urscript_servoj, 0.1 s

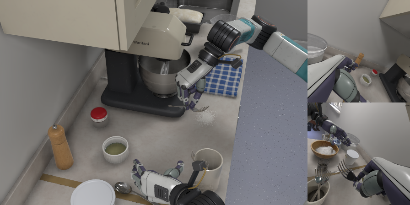R joints 104 31 -67 108 90 -74 38, 465 48 265, -7 17 -98, 70 71 8, 0, tips 15 44 121, 17 60 122, 7 33 72, -8 29 64, -17 31 57. L joints 25 50 22 126 78 -78 74, 477 275 249, 30 -85 -43, -94 -35 3, 93, tips 15 10 122, 21 -103 119, 4 -105 123, -13 -106 119, -28 -102 98. Torso joints 364. Camera 251 820 1003, 29 -68 -67, -92 -38 -2
servoj([1.8067, 0.5484, -1.1692, 1.8934, 1.5669, -1.2978, 0.6705]) # right
rq_move(255) # right
set_thumb([0.015, 0.044, 0.121]) # right
set_index([0.017, 0.060, 0.122]) # right
set_middle([0.007, 0.033, 0.072]) # right
set_ring([-0.008, 0.029, 0.064]) # right
set_little([-0.017, 0.031, 0.057]) # right
servoj([0.4358, 0.8699, 0.3873, 2.2059, 1.3624, -1.3645, 1.2931]) # left
rq_move(0) # left
set_thumb([0.015, 0.010, 0.122]) # left
set_index([0.021, -0.103, 0.119]) # left
set_middle([0.004, -0.105, 0.123]) # left
set_ring([-0.013, -0.106, 0.119]) # left
set_little([-0.028, -0.102, 0.098]) # left
set_torso([0.364])

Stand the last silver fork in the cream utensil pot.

servoj([1.8375, 0.5251, -1.1396, 1.8945, 1.6315, -1.2844, 0.8351]) # right
set_thumb([0.017, 0.060, 0.114]) # right
set_index([0.019, 0.046, 0.118]) # right
set_middle([0.007, 0.032, 0.070]) # right
set_ring([-0.008, 0.029, 0.063]) # right
set_little([-0.016, 0.031, 0.057]) # right
servoj([0.4386, 0.8717, 0.3864, 2.2053, 1.3635, -1.3652, 1.2944]) # left
